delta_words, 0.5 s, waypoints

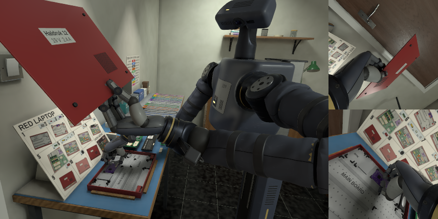R -201 498 773, 0 100 0, -100 0 -8, 0, tips 18 36 105, 18 58 107, 6 44 71, -10 40 65, -21 39 59. L -106 79 393, -50 -86 9, 86 -50 6, 0, tips 15 -41 124, 21 -53 125, 4 -50 125, -11 -47 118, -28 -53 108. Base. Camera 522, 1 29 96, 100 -4 0

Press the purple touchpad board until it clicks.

R right 1 up 10 tipaway 0 open 5t500496501i499504502m500500504r500500501l500500501 L right 0 tipaway 0t499460475i498522489m501511494r500502499 B500500500
